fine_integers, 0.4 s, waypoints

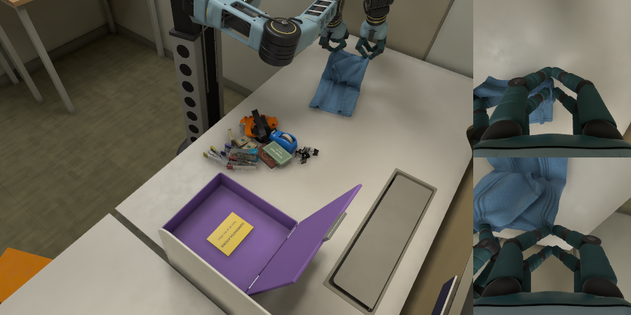R 408 104 894, 10 48 -87, -99 0 -12, 0, tips 19 -9 129, 19 8 129, -19 6 128, -19 -5 128. L 533 120 890, 11 23 -97, 99 0 11, 0, tips 19 4 131, 19 -6 132, -19 -10 130, -19 7 131. Base. Camera 586 -1025 1563, -29 57 -77, 89 45 0
40772,10428,89417,-19299,18663,3676,29,1862,-890,12906,1857,759,12940,-1857,551,12830,-1857,-501,12848,53279,12016,89030,-21305,-21609,-3710,0,1852,424,13117,1857,-560,13179,-1857,-985,13003,-1857,709,13103,0,0,0

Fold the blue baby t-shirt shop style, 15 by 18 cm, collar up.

40770,1335,89112,-18945,17932,3730,0,1860,363,12320,1857,-1285,11778,-1857,-1213,11757,-1857,1317,11767,53325,3009,88823,-21380,-21840,-4486,0,1852,-1348,12105,1857,2171,11427,-1857,1347,11772,-1857,-1784,11657,2,-1,0
